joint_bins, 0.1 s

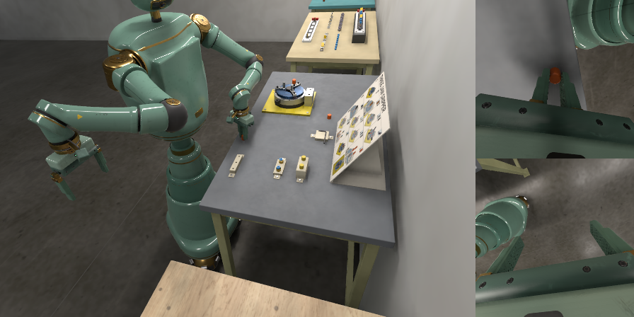R joints 83 17 77 118 38 139 -7, 162 -580 274, 0 0 -100, 0 -100 0, 110. L joints 51 29 -85 114 86 -110 7, 311 81 21, -1 0 -100, -92 38 1, 18. Torso joints 418. Base. Camera 855 -909 805, -40 67 -63, 89 44 -10

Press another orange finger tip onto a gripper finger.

128 128 128 128 128 128 128 255 134 130 129 134 138 123 136 0 128 128 128 128
